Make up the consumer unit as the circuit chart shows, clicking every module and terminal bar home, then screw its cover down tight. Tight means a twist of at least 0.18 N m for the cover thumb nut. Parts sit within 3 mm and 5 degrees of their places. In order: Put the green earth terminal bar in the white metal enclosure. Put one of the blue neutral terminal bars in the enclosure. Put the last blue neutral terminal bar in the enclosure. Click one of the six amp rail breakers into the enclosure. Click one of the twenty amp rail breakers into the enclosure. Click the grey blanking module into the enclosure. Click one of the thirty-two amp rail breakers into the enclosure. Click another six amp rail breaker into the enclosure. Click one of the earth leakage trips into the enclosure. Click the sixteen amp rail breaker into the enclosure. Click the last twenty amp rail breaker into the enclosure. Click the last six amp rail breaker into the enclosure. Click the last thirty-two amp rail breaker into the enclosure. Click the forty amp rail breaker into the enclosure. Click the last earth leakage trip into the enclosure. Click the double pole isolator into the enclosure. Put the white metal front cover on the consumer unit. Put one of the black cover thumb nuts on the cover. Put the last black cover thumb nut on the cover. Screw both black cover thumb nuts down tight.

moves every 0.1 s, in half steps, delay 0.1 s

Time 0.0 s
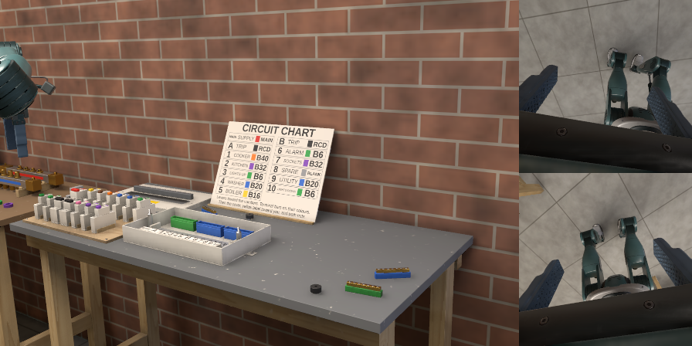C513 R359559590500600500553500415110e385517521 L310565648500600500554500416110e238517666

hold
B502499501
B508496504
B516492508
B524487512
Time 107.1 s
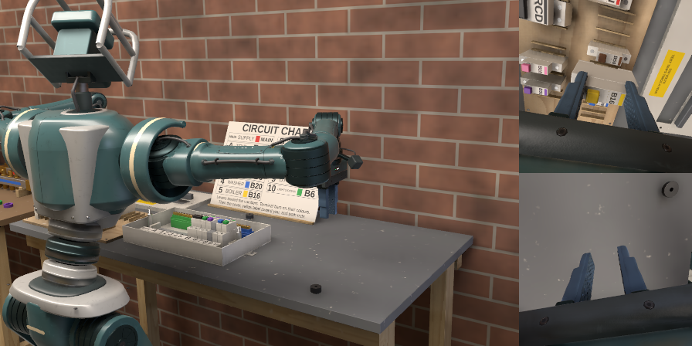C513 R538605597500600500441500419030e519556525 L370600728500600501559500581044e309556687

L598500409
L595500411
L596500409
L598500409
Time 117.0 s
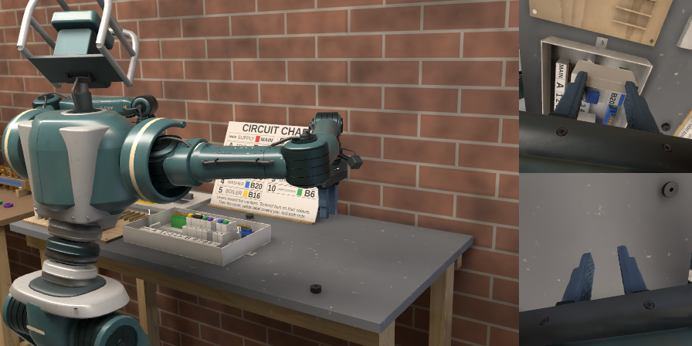C513 R538605597500600500441500419030e519556525 L414600687499600500559500581044e344548701

L582510412e609492498
L570526427e596502492
L560554443
L553578453
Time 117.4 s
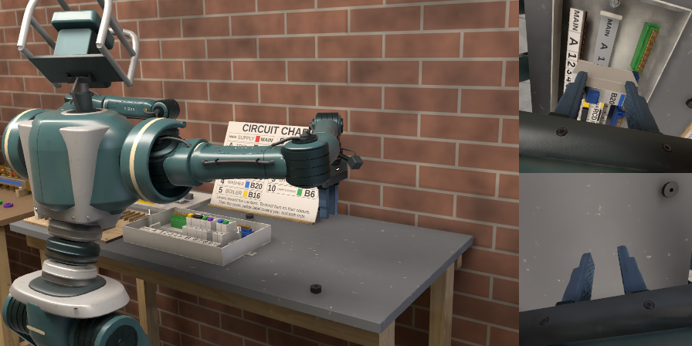C513 R538606597500600500441500419030e519556525 L432601668499600500559500581044e367546700

L543580468
L531566479
L514538490
L503514497
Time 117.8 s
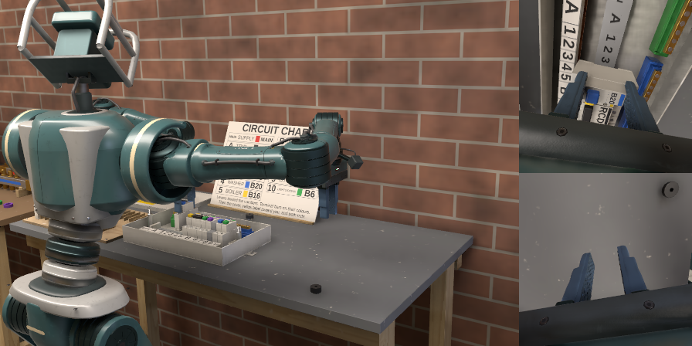C513 R538605597500600500441500419030e519556525 L443618658500600500559500581044e380553698

L500502500
hold
hold
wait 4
Re500488500 L501504498
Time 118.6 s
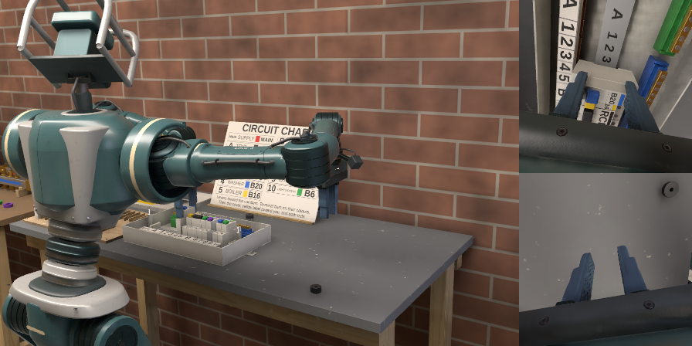C513 R538605597500600500441500419030e519556525 L444620658500600500559500581044e381554698

L504512495
L504516495
L503518499
L502516501
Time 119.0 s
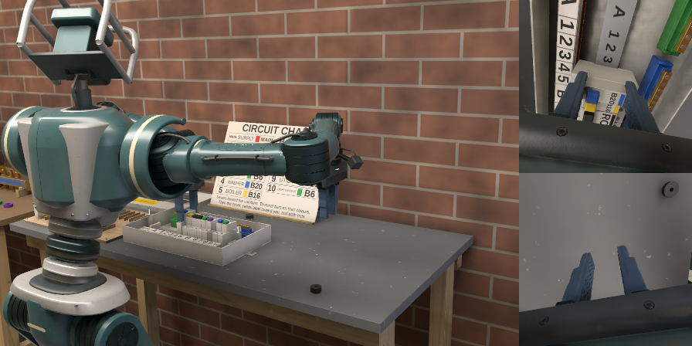C513 R538606597500600500441500419030e519554525 L444622657500600500559500581044e382555698

L500520500
L497522501
L497530501
L497534501
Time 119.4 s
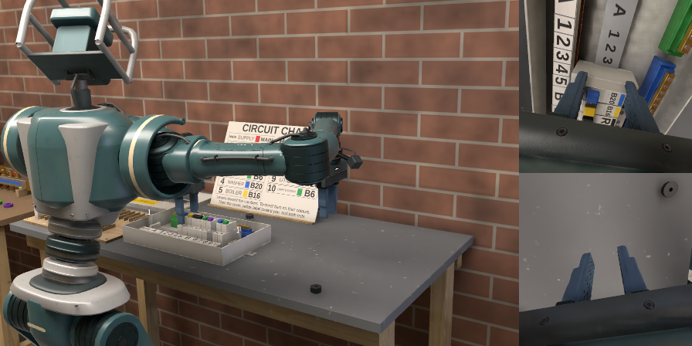C513 R538605597500600500441500419030e519554525 L444624657501600500559500581044e382556698

L497536501
hold
L497534501
L497516501
L497500501
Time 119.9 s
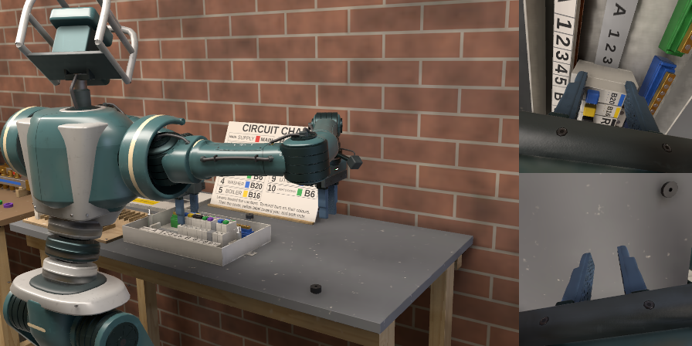C513 R537605597500600500441500419030e519554525 L445624657500600500559500581044e383556698

L497496501
hold
hold
hold
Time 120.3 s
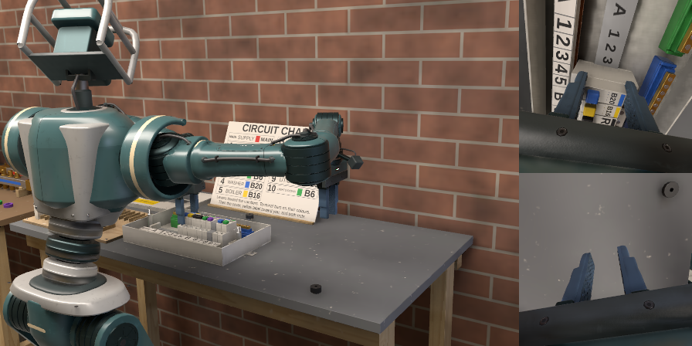C513 R538605597500600500441500419030e519555525 L445624657500600500559500581044e382556698

L500500500500500500500
hold
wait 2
L500500500500500500514
L497498501
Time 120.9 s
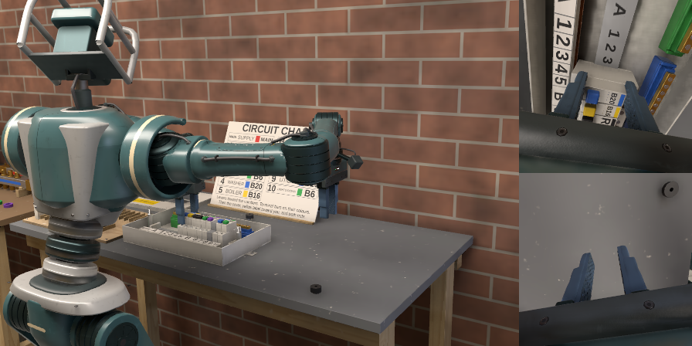C513 R538605597500600500441500419030e519554525 L445624657500600500559500581045e383556698

hold
hold
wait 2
L500498500
L497476501
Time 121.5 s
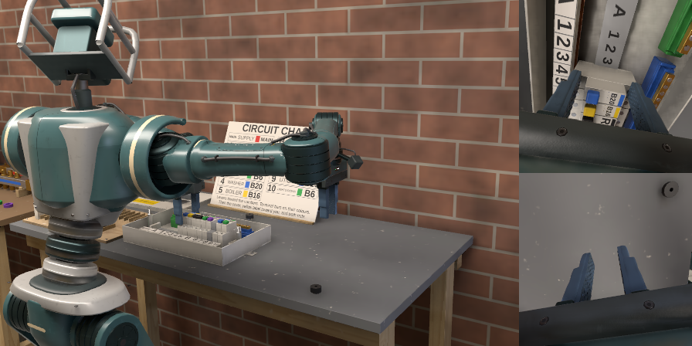C513 R538605597500600500441500419030e519554525 L444624657500600500559500581058e382556698

L492450506498500499500
L466444520
L436458537
L409476553
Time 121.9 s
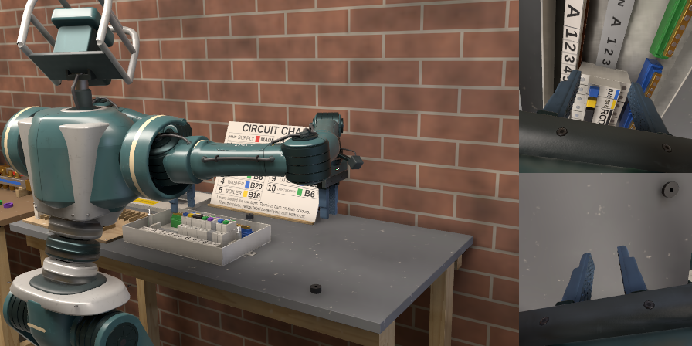C513 R538606597500600500441500419030e519554525 L441616659501600499559500581058e378552699

L391492561
L386500566
L384502565501500503500
L383502567e359502474
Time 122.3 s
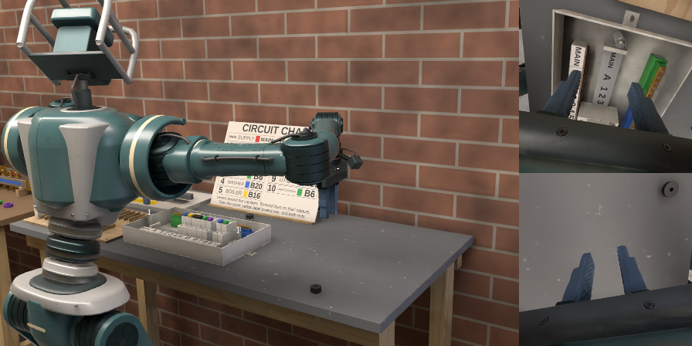C513 R538605597500600500441500419030e519554525 L417613673501600499559500581058e351552702

L381502566
L384502565
L383502567
L383502567
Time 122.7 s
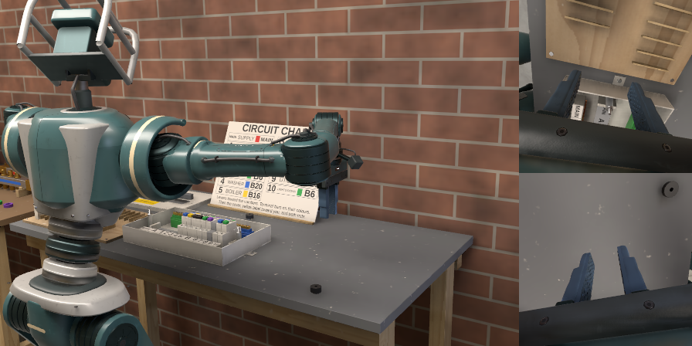C513 R538605597500600500441500419030e519555525 L392613687501600500559500581058e320554694

L381502566
L381502566
L381502566
L381500566
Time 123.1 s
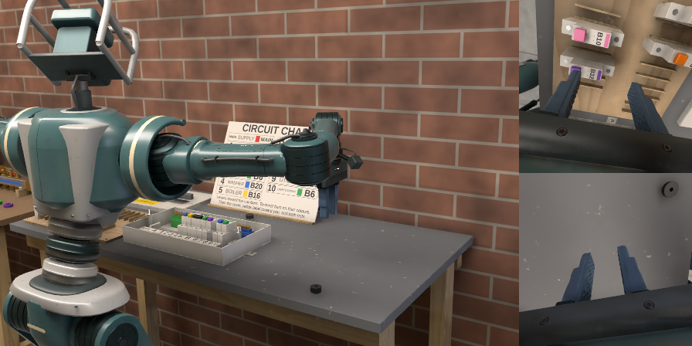C513 R538605597500600500441500419030e519555525 L368613701501600500559500581058e299559678

L384500565
L384502565
L384502565e481510464
L386500564e488510474
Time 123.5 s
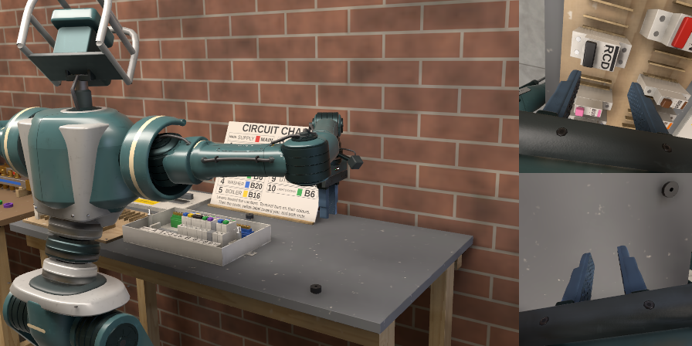C513 R538605597500600500441500419030e519555525 L343614715501600500559500581058e289561665

L394500560e494508487
L412500550
L434502538
L462500523
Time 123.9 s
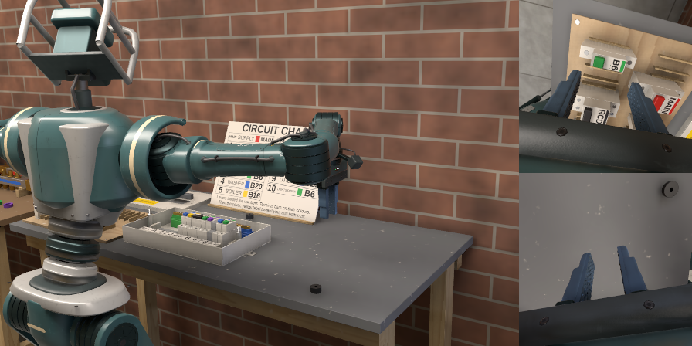C513 R538605597500600500441500419030e519555525 L323614727501600500559500581058e287562661

hold
hold
hold
hold
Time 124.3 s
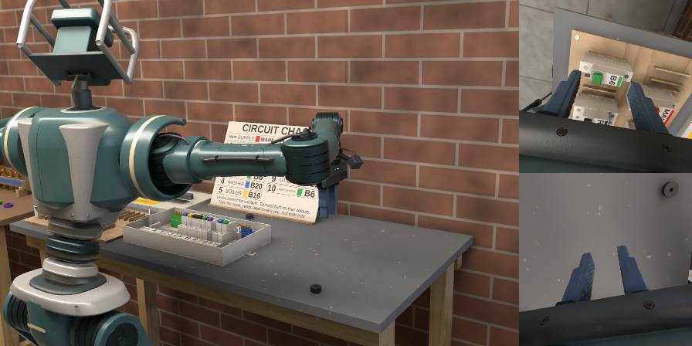C513 R538605597500600500441500419030e519555525 L320614729501600500559500581058e287562661

hold
hold
L502500501
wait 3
L502518501
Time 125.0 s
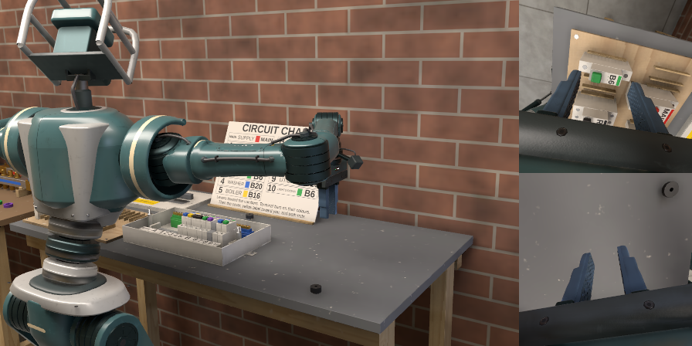C513 R538605597500600500441500419030e519555525 L320614729501600500559500581058e287562661

L503534503
L501544503499502502500
L500542500
L501536498500500500500
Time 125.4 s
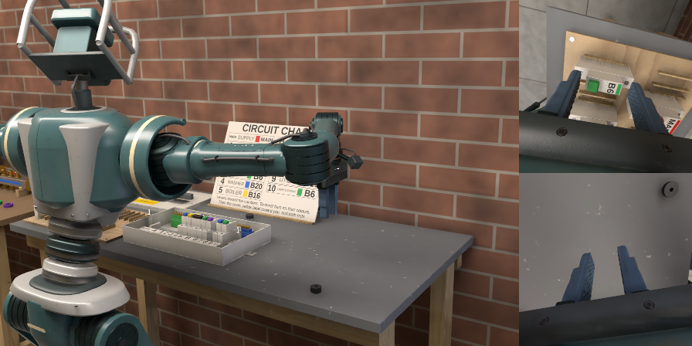C513 R538605597500600500441500419030e519555525 L320621729500600500560500580058e287562662

L500524500500500500477
L500512500500500500500
hold
hold
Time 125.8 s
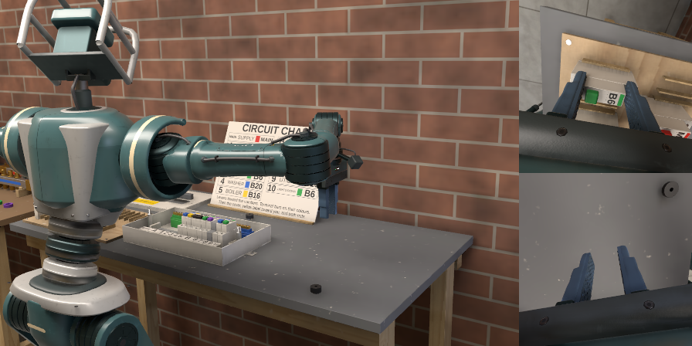C513 R538605597500600500441500419030e519555525 L321625729500600500560500580045e288561662

L500500500
hold
L500494500
L500464500
L500430500
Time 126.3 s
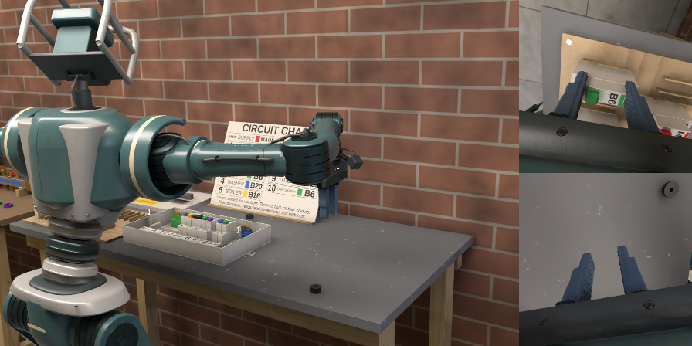C513 R538605597500600500441500419030e519555525 L320624729500600500560500580044e288561662

L502404501
L507400498e505506504
L526420488
L547446474
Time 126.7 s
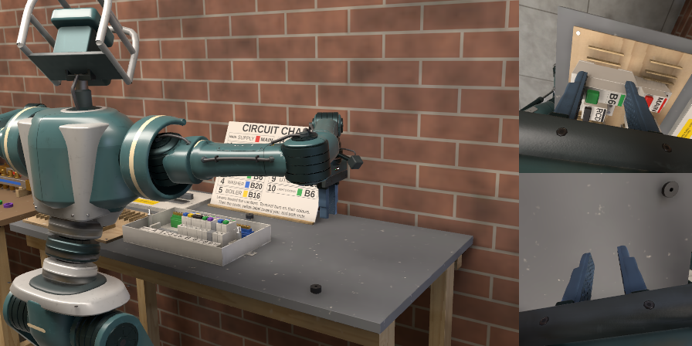C513 R538605597500600500441500419030e519555525 L321605729500600500560500580044e288562662

L578474460
L601490447
L612498440
L616500437499500497500
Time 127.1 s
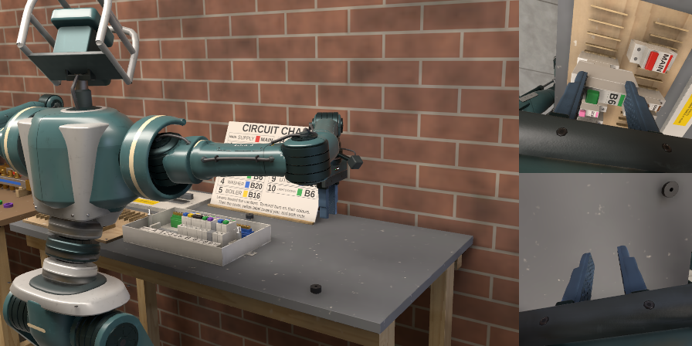C513 R538605597500600500441500419030e519555525 L339600719499600500560500580044e289561664

L616500437
L618500436
L617500437
L617500437
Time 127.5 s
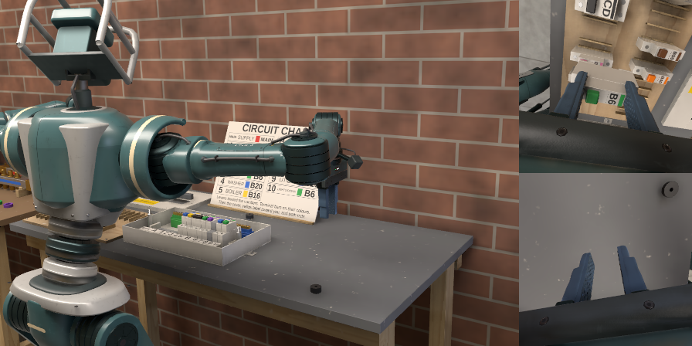C513 R538605597500600500441500419030e519555525 L363600705499600500560500580044e294558673

L620500436e573474570
L618500436e585468570
L618498436501498498500e597468568
L617500437e613472563
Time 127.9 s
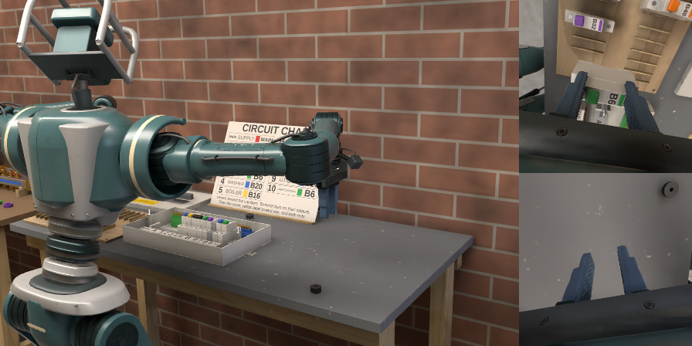C513 R538606597500600500441500419030e519554525 L387600692499600500560500580044e310553687

L618500436e622470556
L618500436
L620500436
L616502437
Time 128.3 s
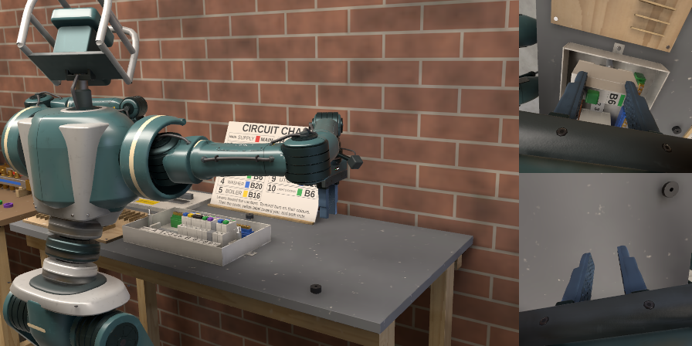C513 R538605597500600500441500419030e519554525 L411600678499600500559500581044e335547699

L605514442
L593532446
L577560455e596516493
L562582462
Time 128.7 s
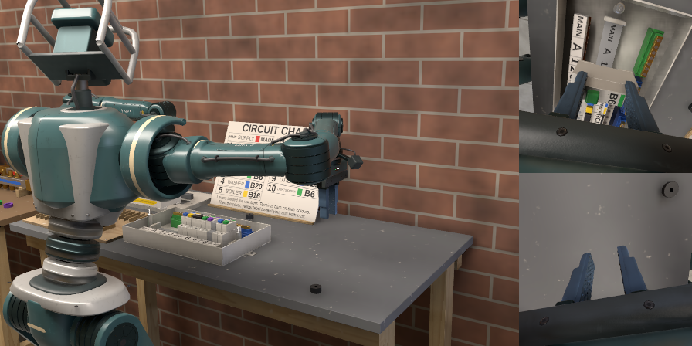C513 R538605597500600500441500419030e519555525 L430603667499600500559500581044e363546701

L543580473
L528562482
L513534492
L505512498
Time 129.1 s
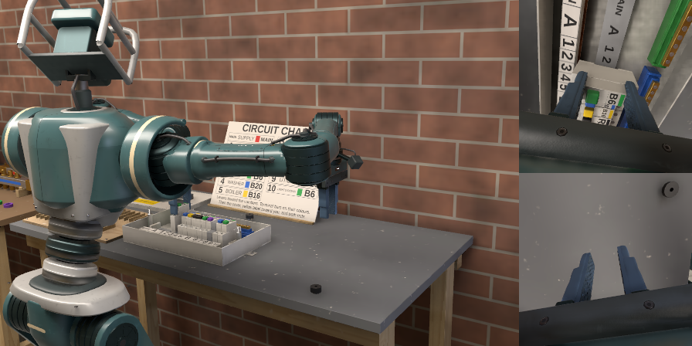C513 R538605597500600500441500419030e519555525 L440619660500600500559500581044e376553700

hold
hold
L503506499
L505512498497500501500
L505516498
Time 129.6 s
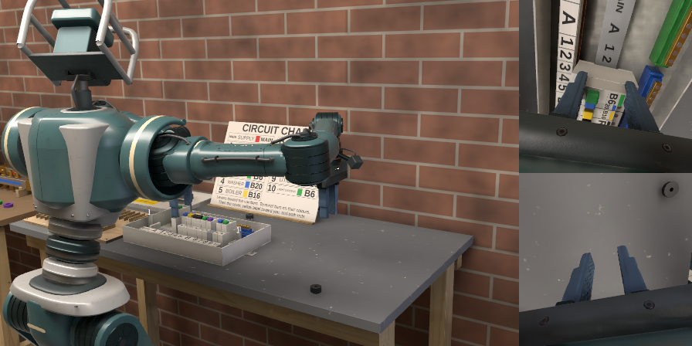C513 R538605597500600500441500419030e519555525 L440620660500600500559500581044e377554700

L503516499
L501518498
L500520500
L500522500
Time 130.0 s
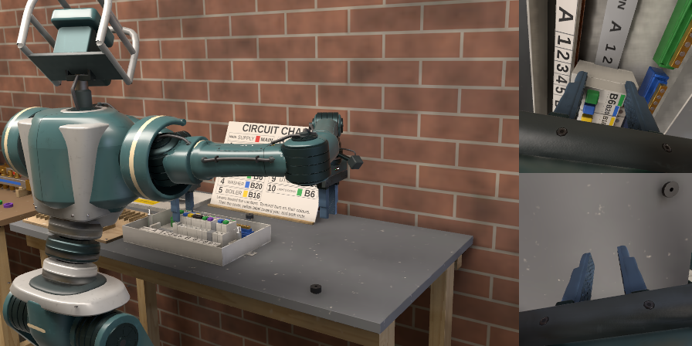C513 R538605597500600500441500419030e519555525 L441624660500600499559501581044e378556700

L499530502
L499536502
L499538502
L499538502500500500500
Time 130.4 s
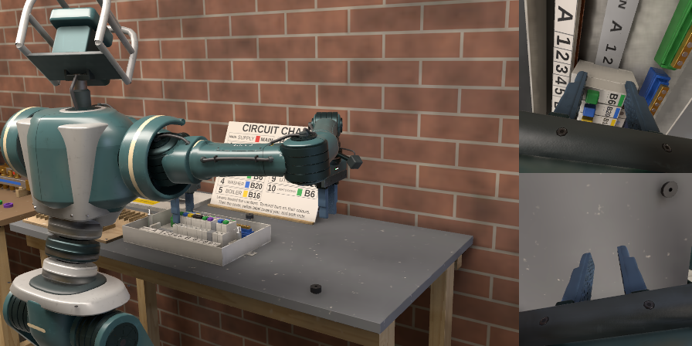C513 R537605597500600500441500419030e519555525 L441624660500600499559501581044e378557699

L499534502
L499518502
L499500502
L499496502
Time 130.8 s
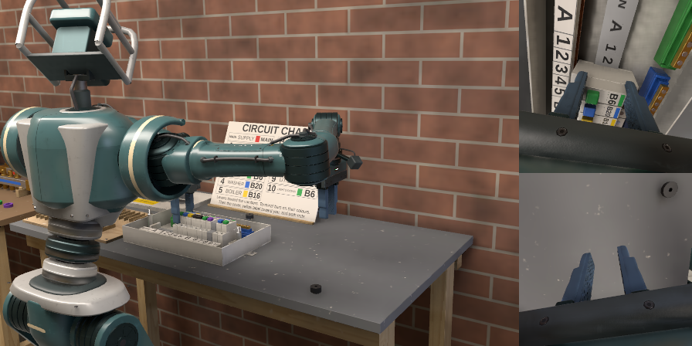C513 R537606597500600500441500419030e519555525 L441624660500600499559500581044e378557699

hold
hold
hold
L500500500500500500500
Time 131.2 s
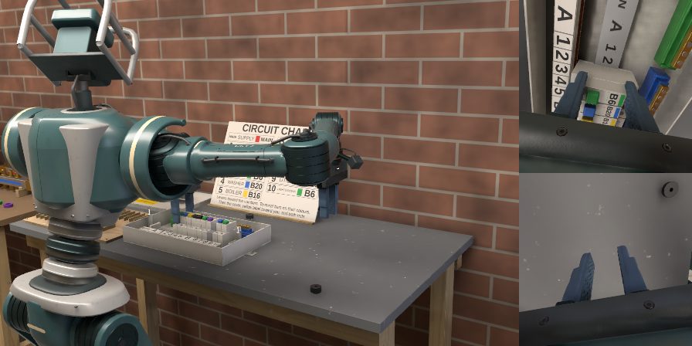C513 R538605597500600500441500419030e519555525 L441624660500600499559500581044e378557700

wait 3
L500500500500500500514
hold
L499498502499500502500
hold
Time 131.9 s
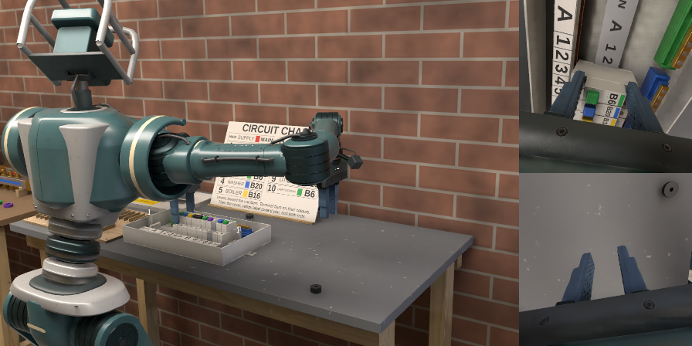C513 R538605597500600500441500419030e519555525 L441624660500600500559500581055e378557699

hold
hold
L500498500
L497478501
L493454502
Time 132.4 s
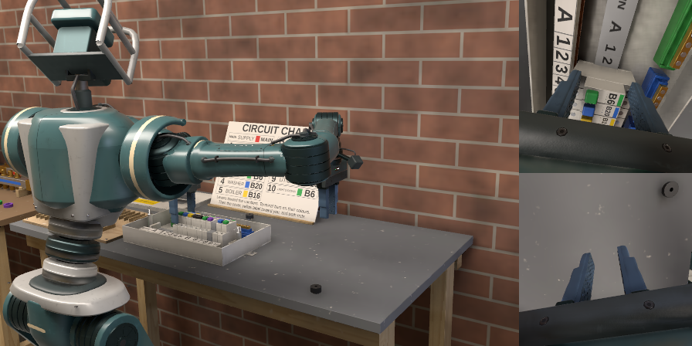C513 R538605597500600500441500419030e519555525 L441624660499600499559501581058e378557699

L477448511
L457458521
L427476534
L401490546
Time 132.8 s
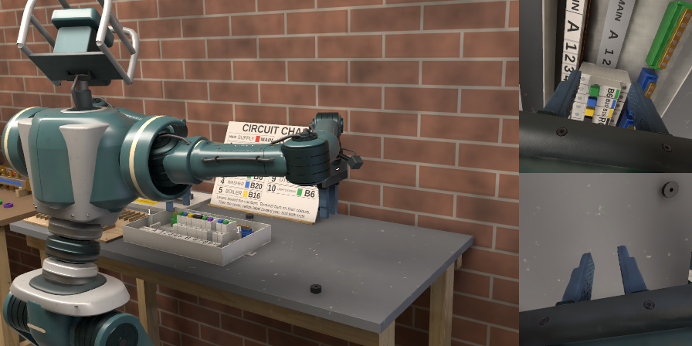C513 R538605597500600500441500419030e519555525 L436615662500600499559501581058e372552701

L388498554
L381500556
L381502556
L380504557e353508459
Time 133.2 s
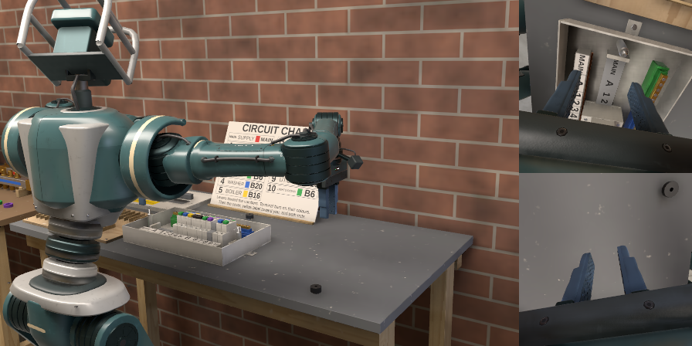C513 R538605597500600500441500419030e519555525 L414613673500600499559501581058e344553702

L380504557e359512444
L381502556502500501500e366516429
L384500552
L389500550
